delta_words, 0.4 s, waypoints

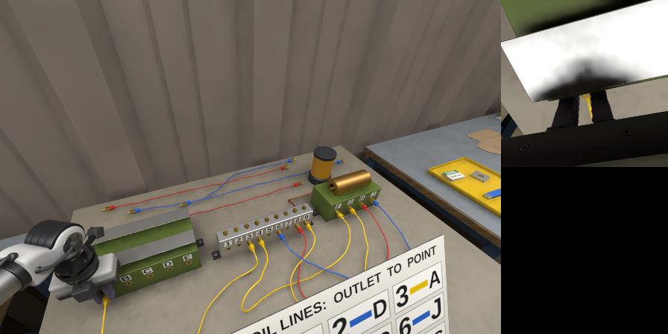R -347 573 243, 0 100 0, 93 0 36, 15. Base. Camera 626, 0 61 79, 100 0 0

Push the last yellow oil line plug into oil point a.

R right 0 tipaway 0 open 15 B500500500
